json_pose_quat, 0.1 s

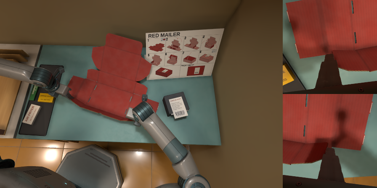R 537 -223 852, -2 12 -99, 11 -99 -12, 0. L 489 191 851, 1 -11 -99, 12 -99 11, 0. Base. Camera 394 -320 1759, 31 15 -94, 44 -90 0
{"right": {"position": [0.537, -0.223, 0.852], "rotation": [0.059, -0.997, -0.057, 0.004], "gripper": 0.000}, "left": {"position": [0.489, 0.191, 0.851], "rotation": [0.057, 0.997, 0.059, 0.001], "gripper": 0.000}, "base": [0.000, 0.000, 0.000]}

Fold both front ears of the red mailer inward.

{"right": {"position": [0.566, -0.193, 0.876], "rotation": [0.073, -0.996, -0.056, 0.006]}, "left": {"position": [0.524, 0.169, 0.875], "rotation": [0.075, 0.995, 0.059, 0.003]}}
